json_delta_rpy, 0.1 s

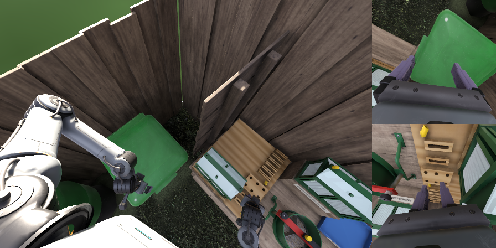R 319 -319 159, 39 -28 -88, 14 96 -25, 31. L 110 230 234, 0 0 -100, 0 100 0, 94. Base. Camera 211 28 1020, 35 19 -92, 48 -88 0

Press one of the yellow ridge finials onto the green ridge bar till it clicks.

{"right": {"position": {"x": -9.1, "y": -1.7, "z": -7.4}, "rotation": {"roll": 2.2, "pitch": 0.7, "yaw": -3.1}}}
